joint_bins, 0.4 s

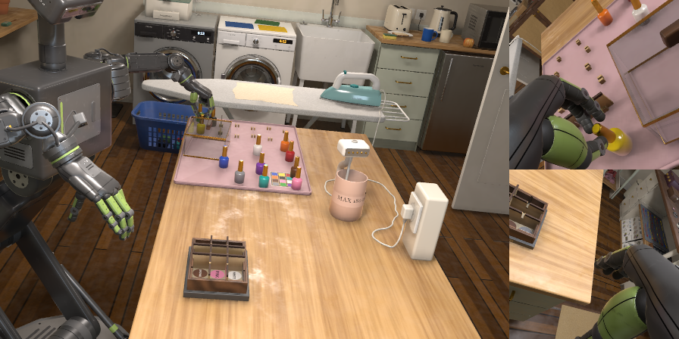R joints 141 86 -120 131 84 -73 39, 385 -312 1058, 1 0 -100, 99 15 1, 96, tips 15 -12 123, 21 106 124, 4 106 125, -13 107 122, -28 104 102. L joints 100 138 -97 81 109 -55 -42, 84 733 920, 7 3 -100, -92 -39 -8, 13, tips 14 -34 123, 24 -66 126, 5 -58 122, -10 -42 56, -22 -41 51. Torso joints 397. Base. Camera 957 -1091 1626, -30 86 -41, 92 37 11

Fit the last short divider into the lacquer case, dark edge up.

128 128 128 128 128 128 128 255 128 128 128 128 128 128 128 128 128 128 128 128 128 128 128 119 125 142 126 130 120 133 51 129 132 128 128 128 127 129 124 129 128 130 133 129 130 132 128 128 128 128
